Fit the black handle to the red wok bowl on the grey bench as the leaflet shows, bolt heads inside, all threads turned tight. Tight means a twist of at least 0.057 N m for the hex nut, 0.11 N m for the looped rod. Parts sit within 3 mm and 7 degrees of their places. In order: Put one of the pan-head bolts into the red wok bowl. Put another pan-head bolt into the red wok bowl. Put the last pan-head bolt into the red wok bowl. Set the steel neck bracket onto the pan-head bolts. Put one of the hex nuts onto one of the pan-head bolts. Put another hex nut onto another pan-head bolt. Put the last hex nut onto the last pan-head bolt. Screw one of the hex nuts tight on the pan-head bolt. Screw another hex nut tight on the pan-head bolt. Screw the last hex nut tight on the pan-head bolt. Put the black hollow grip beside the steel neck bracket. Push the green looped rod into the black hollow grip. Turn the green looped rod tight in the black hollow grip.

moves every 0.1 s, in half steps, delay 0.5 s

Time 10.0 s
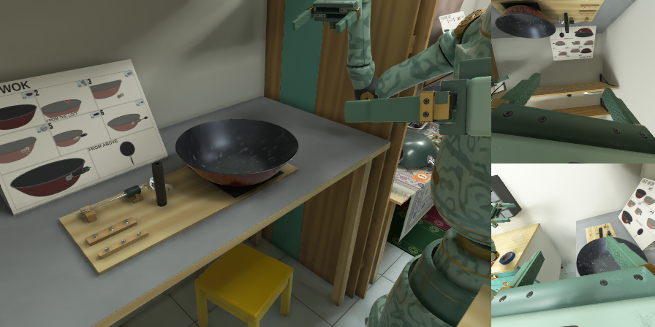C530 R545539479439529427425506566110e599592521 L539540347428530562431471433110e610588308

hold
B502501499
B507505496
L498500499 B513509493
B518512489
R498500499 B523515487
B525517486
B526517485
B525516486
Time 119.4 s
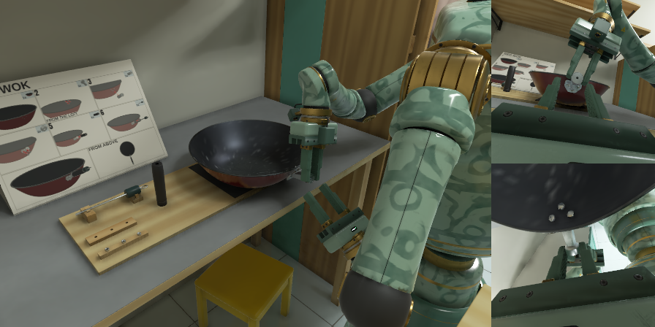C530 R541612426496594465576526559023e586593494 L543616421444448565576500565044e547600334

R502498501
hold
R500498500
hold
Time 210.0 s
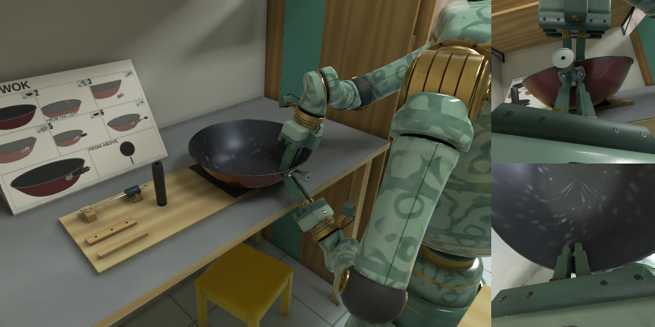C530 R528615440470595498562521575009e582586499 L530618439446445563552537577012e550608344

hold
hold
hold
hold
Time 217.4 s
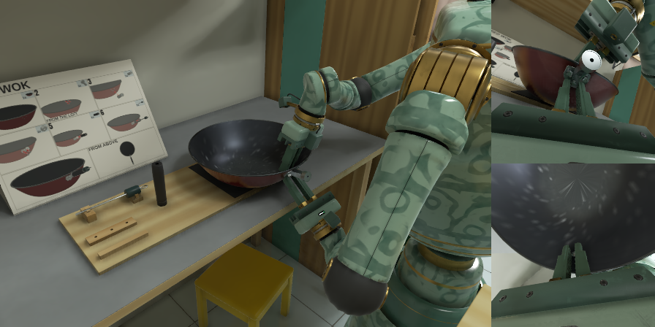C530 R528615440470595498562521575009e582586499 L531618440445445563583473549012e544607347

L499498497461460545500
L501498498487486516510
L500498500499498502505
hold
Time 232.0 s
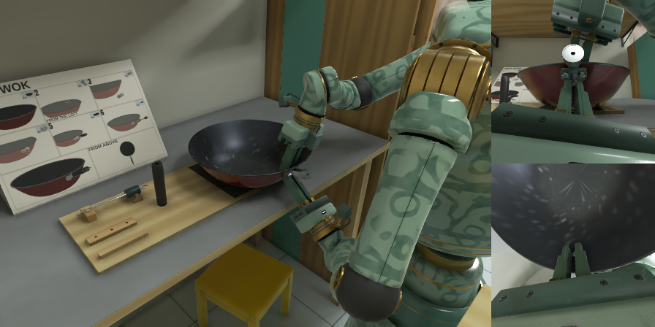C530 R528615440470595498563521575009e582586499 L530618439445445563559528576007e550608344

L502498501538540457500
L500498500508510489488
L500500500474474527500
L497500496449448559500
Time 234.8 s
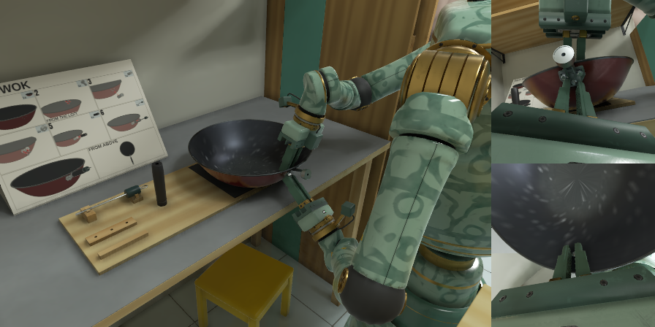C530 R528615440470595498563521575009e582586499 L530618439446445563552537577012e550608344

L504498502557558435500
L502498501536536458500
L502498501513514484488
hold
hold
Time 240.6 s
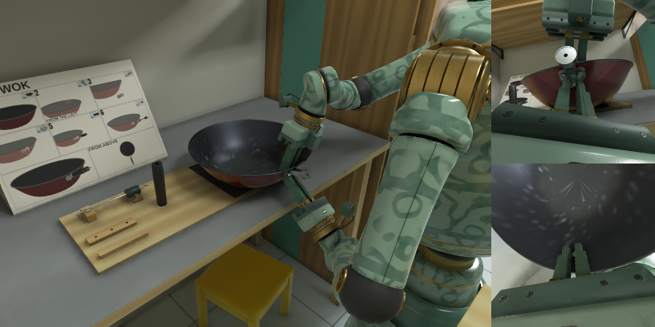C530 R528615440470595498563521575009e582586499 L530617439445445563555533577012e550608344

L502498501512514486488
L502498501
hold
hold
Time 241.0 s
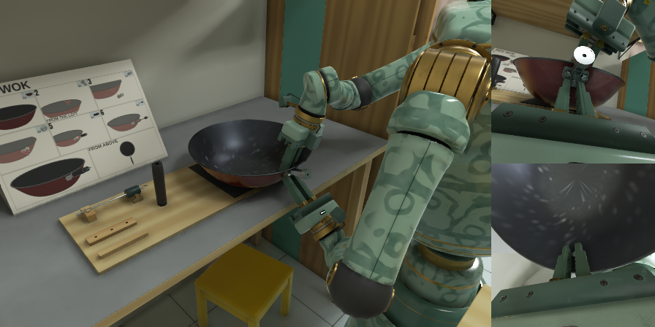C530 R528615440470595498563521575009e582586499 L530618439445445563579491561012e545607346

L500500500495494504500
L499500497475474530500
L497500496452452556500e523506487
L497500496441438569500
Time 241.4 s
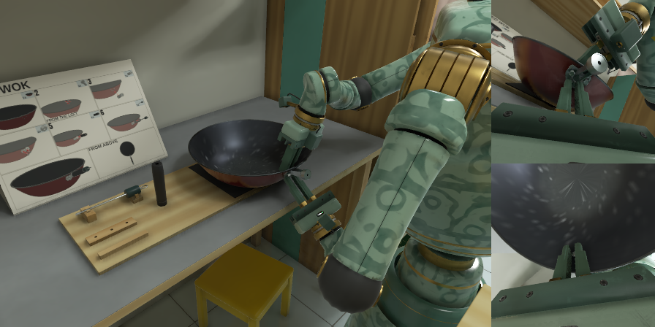C530 R528615440470595498563521575009e582586499 L531617439446445563584469545008e543607348

L497498496444440563500
L499498497463462540500
L501500498487486516500
hold
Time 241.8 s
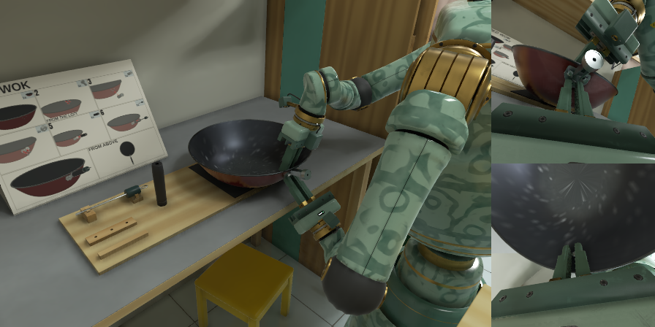C530 R528615440470595498562521575009e582586499 L530617439446444563580488558008e544607347

L501500498500500500500
hold
hold
L502500501503504495500
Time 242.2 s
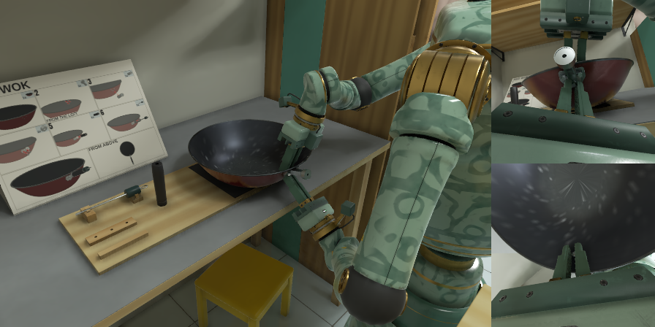C530 R528615440470595498562521575009e582586499 L530617439445445563552536577008e550608344

L502500501505506494510
L502500501505504496505
hold
hold
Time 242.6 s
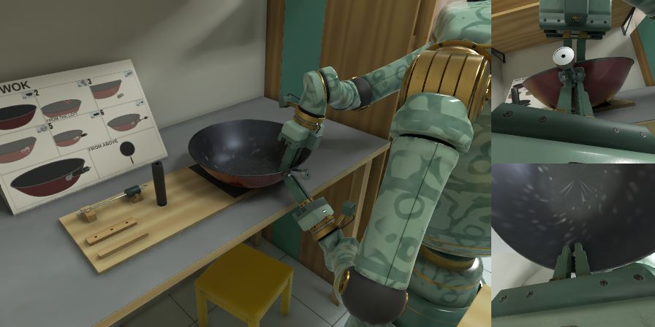C530 R528615440470595498562521575009e582586499 L530617439445445563552537577008e551608344

L501498498
hold
hold
hold
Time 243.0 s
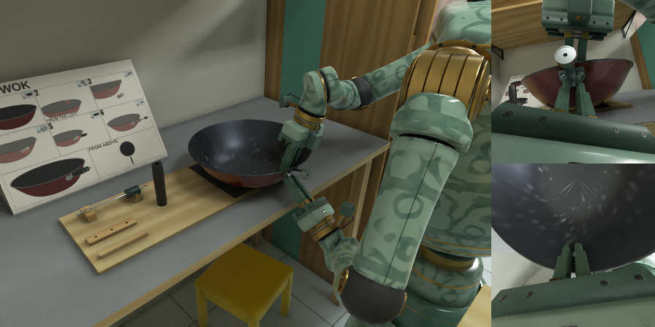C530 R528615440470595498562521575009e582586499 L530618439445445563555533577013e550608344

L502500501524524472500e479496509
L503500504547550445500
L503498504557558435500
L504498502555554439500
L504498502534534461500
L502500501512514486487
hold
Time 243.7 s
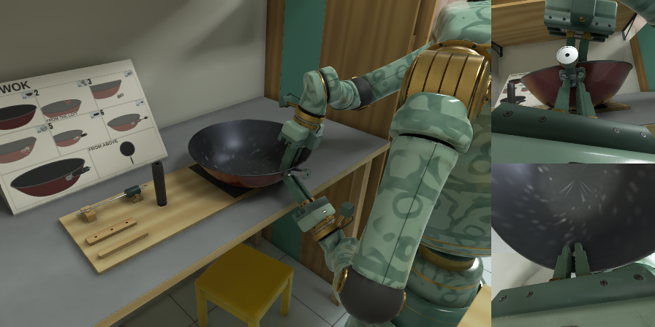C530 R528615440470595498562521575009e582586499 L530617439445445563557530576013e549608345

hold
hold
L500498500495494506500
L498498499475472530500e509502496
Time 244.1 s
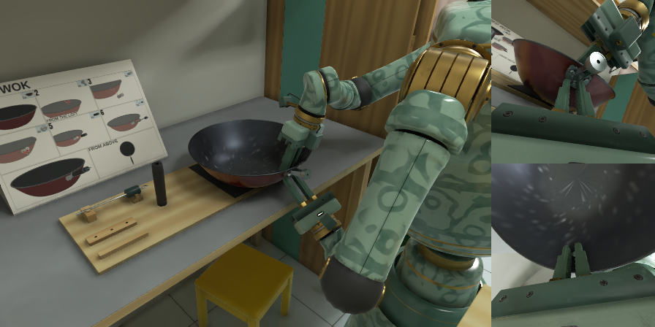C530 R528615440470595498562521575009e582586499 L531618439445445563583470546013e543607347

L496498498452450556500
L497500496441440569500
L497500496443442565500
L499498497462462541500
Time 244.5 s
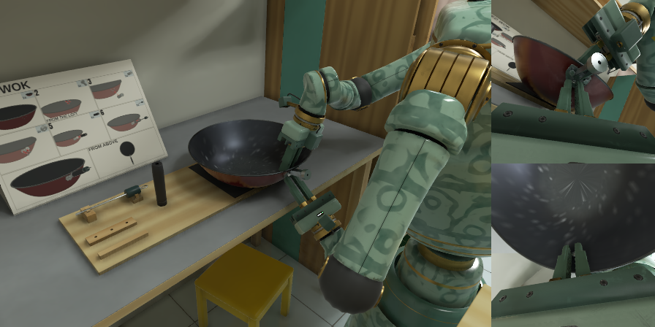C530 R528615440470595498562521575009e582586499 L531618439445445563584469545008e543607348

hold
hold
hold
L503500499504502497500
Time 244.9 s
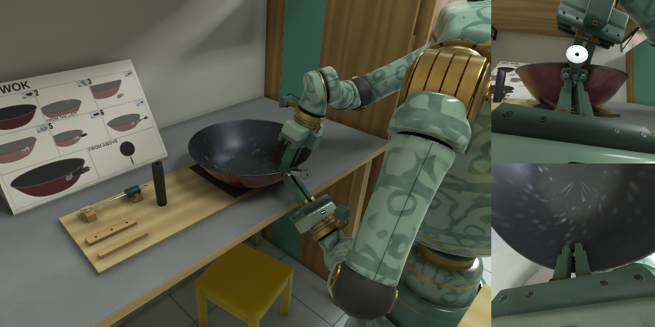C530 R528615440470595498562521575009e582586499 L530618439446444563564521574007e547608345

L502500501505506494510
L502500501505506494505
hold
hold
hold
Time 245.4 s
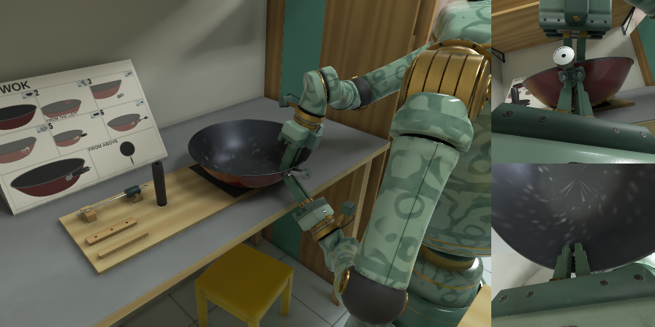C530 R528615440470595498562521575009e582586499 L530617439445445563552537577007e550608344

hold
hold
L503498499523524474500e478496507
L504498502547548445500
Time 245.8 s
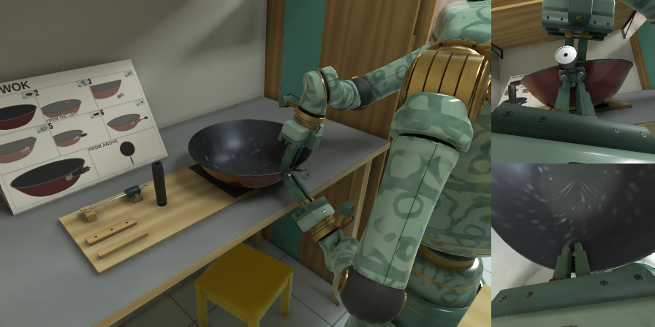C530 R528615440470595498562521575009e582586499 L530618439445445563556532577012e550608344

L503498504557558435500
L504498502552554439500
L503500499534534461500
L502500501512512486488
L502498501
hold
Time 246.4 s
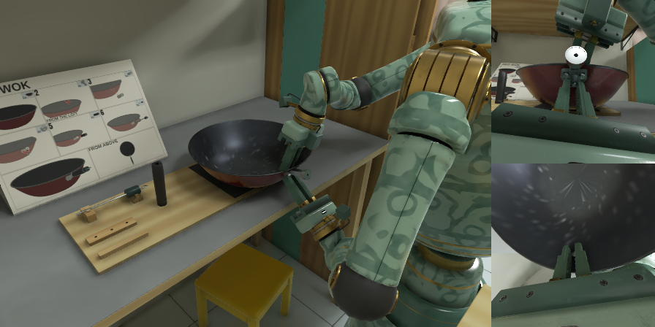C530 R528615440470595498562521575009e582586499 L530617439445445563568515572012e546607345

hold
hold
hold
L500500500497496505500
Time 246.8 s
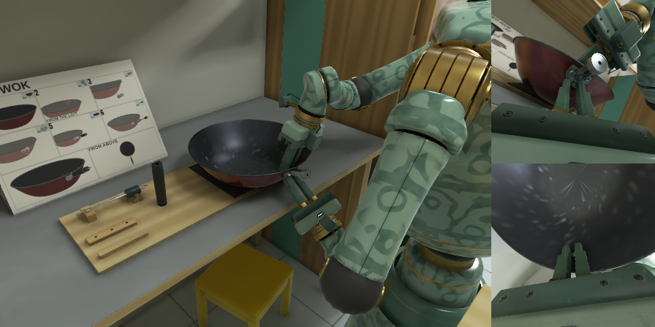C530 R528615440470595498562521575009e582586499 L531618439445445563583468545012e543607347

L498500499475474530500e508502497
L497500496453450555500
L497500496442438567500
L497498496443440565500
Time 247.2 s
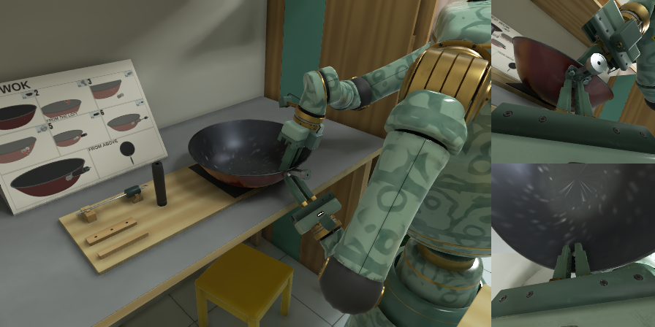C530 R528615440470595498562521575009e582586499 L531617439446445563584469545008e543607347

L499498497462462541500
hold
L501500498499498502500
hold
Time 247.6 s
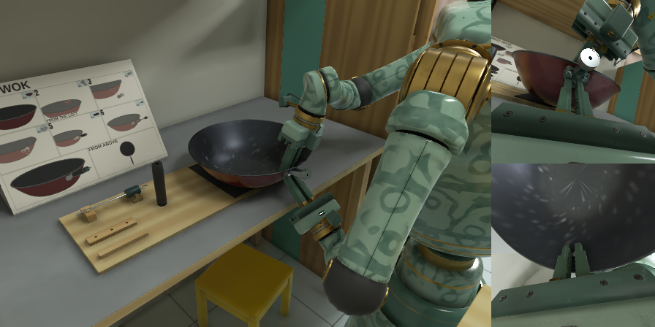C530 R528615440470595498562521575009e582586499 L530617439446444563577496563008e545607346

hold
L500500500502504496500e490498502
L500500500505506494510e489496503
L500500500505504494504
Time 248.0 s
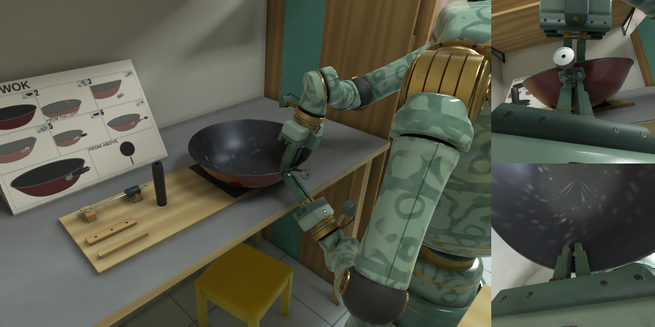C530 R528615440470595498562521575009e582586499 L530617439445445563552536577008e551608344

hold
hold
hold
hold
L504498502523524474500
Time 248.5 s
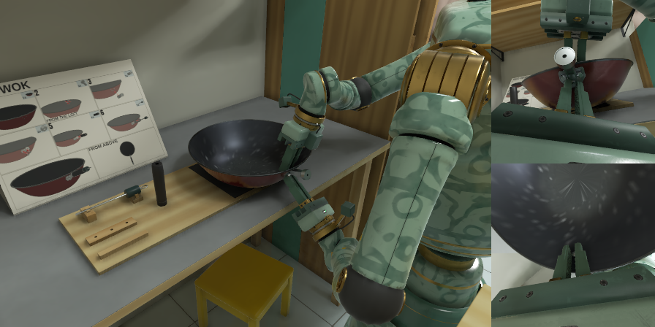C530 R528615440470595498562521575009e582586499 L530617439446445563554534577009e549608344

L505498503547548445500
L505498503557558435500
L504498502554554440500e465492515
L502498501534534461500
L502500501512514486488
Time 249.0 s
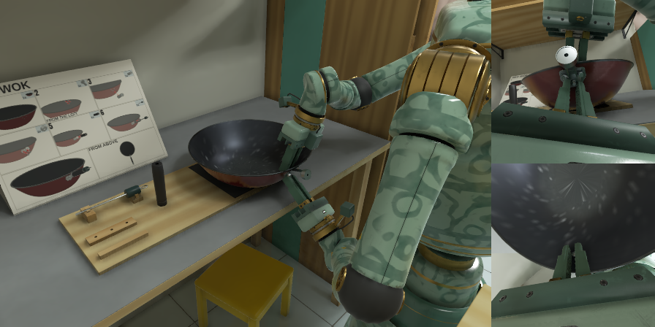C530 R528615440470595498562521575009e582586499 L530618439445445563555532577012e549608344

hold
hold
hold
L500498500495494504500
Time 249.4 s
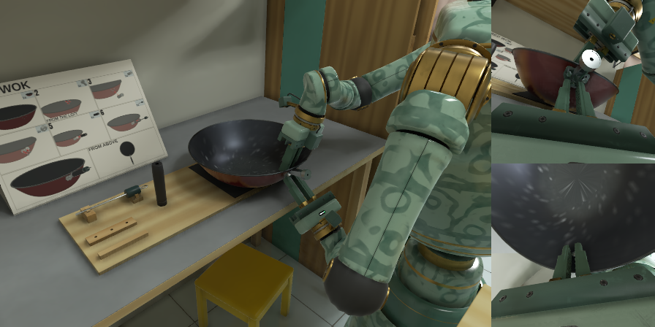C530 R528615440470595498563521575009e582586499 L531617439445445563583476551012e544607347

L498498499475474530500
L497500496452450556500
L497500496441440569500
L497498496443440565500e531506485
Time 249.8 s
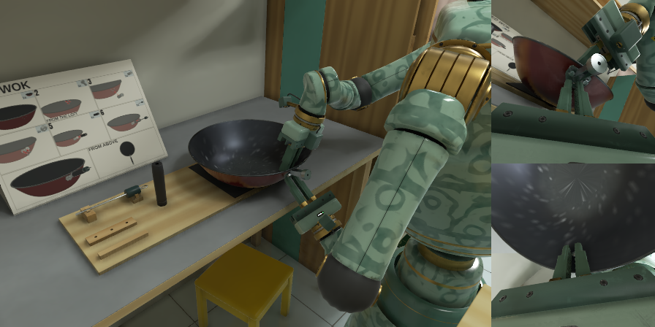C530 R528615440470595498562521575009e582586499 L531617439445445563584469545007e542606348

L499498497462462541500
hold
hold
hold
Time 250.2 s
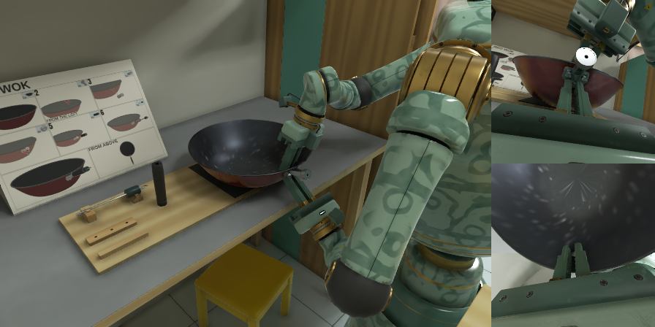C530 R528615440470595498562521575009e582586499 L530617439446444563574504568007e545607346

L501500498504502497500
L501500498505506494510
L502500501505504496505
L502498501
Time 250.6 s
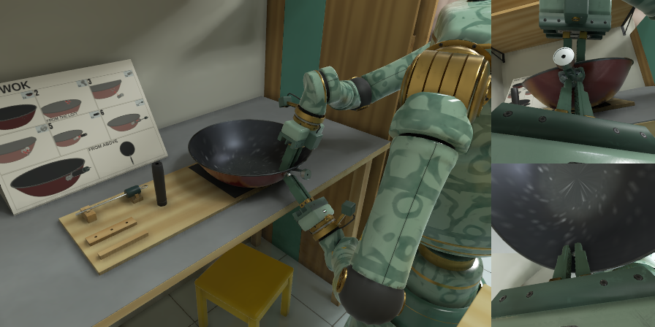C530 R528615440470595498562521575009e582586499 L530617439445445563552537577007e550608344

hold
hold
hold
L500502500513514484500
L500502500524524472500
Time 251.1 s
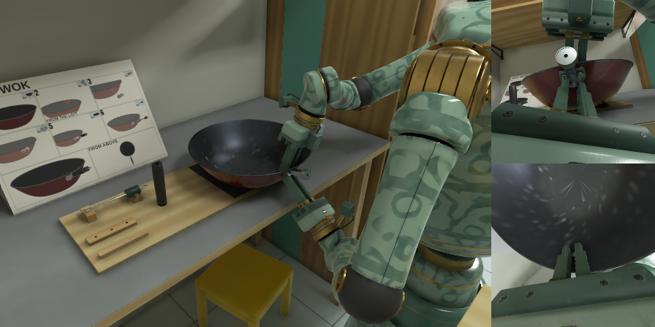C530 R528615440470595498562521575009e582586499 L530617439445445563555533577012e549608344

L502502501517518480500
L502500501506506492488
hold
hold
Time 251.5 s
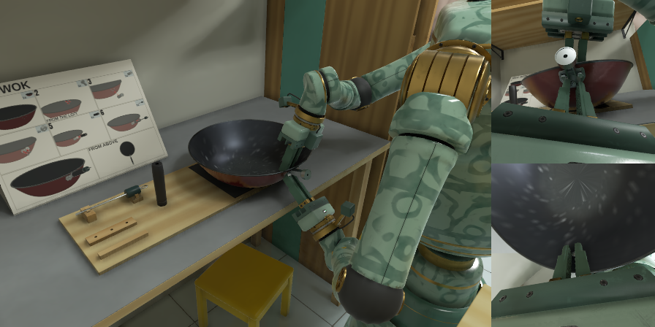C530 R528615440470595498562521575009e582586499 L530617439445445563555533577012e549608344

hold
L500498500498498504500
L501498498485484519500
L499498497472472533500
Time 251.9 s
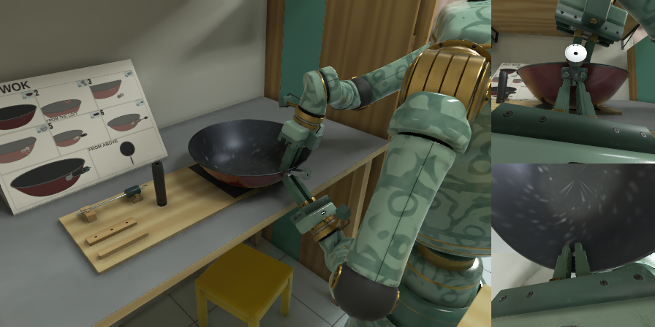C530 R528615440470595498562521575009e582586499 L530618439445445563567516572012e548608345

L501498498478478525500
hold
hold
L500498500493492510500
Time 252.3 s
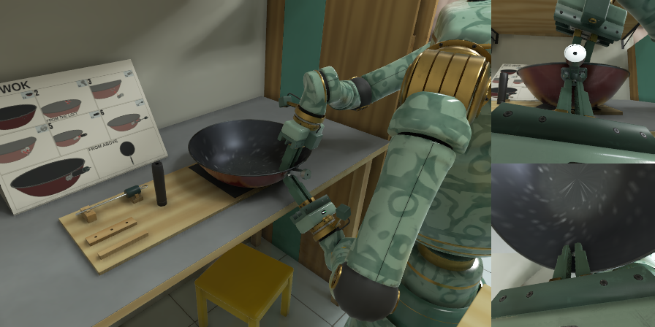C530 R528615440470595498562521575009e582586499 L530618439445445563566517573007e548608345

L501498498485484519500e503500499
L501498498488488514500
L500498500495496504500
hold
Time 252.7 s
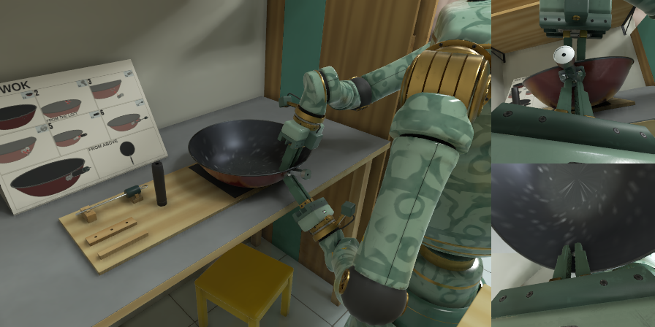C530 R528615440470595498562521575009e582586499 L530618439445445563552537577007e551608344

hold
L502500501510510489500
L502500501520520479510
L502500501516514483505
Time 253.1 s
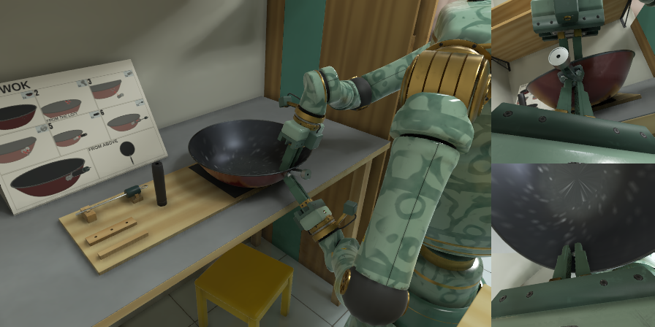C530 R528615440470595498562521575009e582586499 L530618438445445563543546578007e551608344

hold
hold
hold
hold
hold
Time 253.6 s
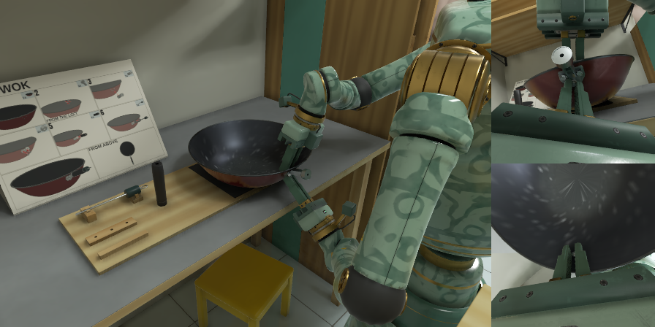C530 R528615440470595498562521575009e582586499 L530618438446444563551537577007e550608344

hold
L501498503525528470500
L503498504552556439500
L504498505563564427500e460492520
L505498503559560431500
L504498502538538457500
